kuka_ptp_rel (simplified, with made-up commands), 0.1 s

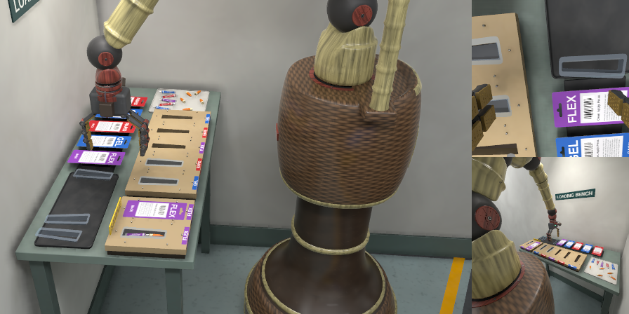R joints -16 34 34 75 0 38 -70, 638 169 83, -2 -1 -100, 100 -8 -2, 132. Torso joints 237. Camera 339 1397 871, -1 -84 -54, -100 -1 3

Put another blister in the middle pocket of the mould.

PTP_REL {A1 0.06, A2 3.14, A3 -1.39, A4 -3.26, A5 -0.01, A6 1.72, A7 0.54}
